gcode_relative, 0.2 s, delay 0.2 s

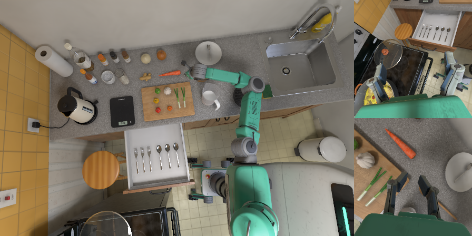R 301 -781 303, 25 -39 -89, -77 -63 6, 28. L 414 258 540, 49 -56 -67, -79 -61 -7, 116. Base. Camera 351 -251 1398, 2 -20 -98, -100 0 -2

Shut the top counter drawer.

T1 G91 G1 X24.5 Y41.8 Z0.0 A-0.3 B1.0 C2.5 S28.0
